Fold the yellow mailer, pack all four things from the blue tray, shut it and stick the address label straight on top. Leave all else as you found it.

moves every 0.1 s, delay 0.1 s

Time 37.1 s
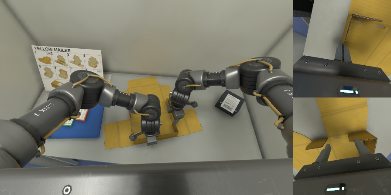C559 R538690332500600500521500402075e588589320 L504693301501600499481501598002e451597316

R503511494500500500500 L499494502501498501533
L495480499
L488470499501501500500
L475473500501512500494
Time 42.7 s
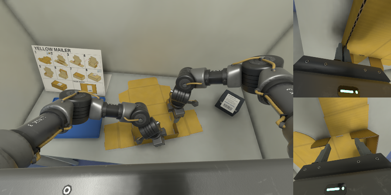C559 R538686335500600503517503401076e590586321 L521697303534594506483500599002e438611308

R494509552516500503520e496503500
R496529541513500502500e490515497
R497541525508500501500
R499543511
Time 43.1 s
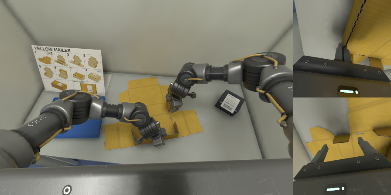C559 R536687353496597523516523404096e588586322 L521697303534594506483500599002e438611308

R500533503501500501500
R501518500
hold
hold
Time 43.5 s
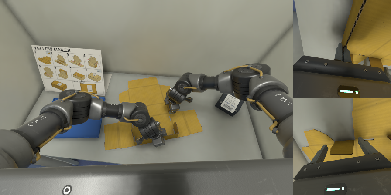C559 R536700355496597525516526405096e585594319 L521697303534594506483500599002e438611308

R500502501
R500502500 L498512502
R501502496500499500500 L498513502
R502501491500499500496 L498514502
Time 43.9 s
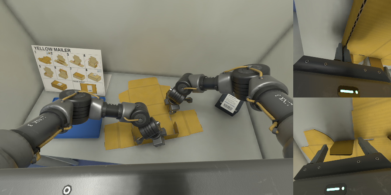C559 R536700355496597526516526405096e585594319 L521697303534594506483500599002e438611308

R503496490
R503491492499500500495
R504489490497500500500
R504489487495499499497
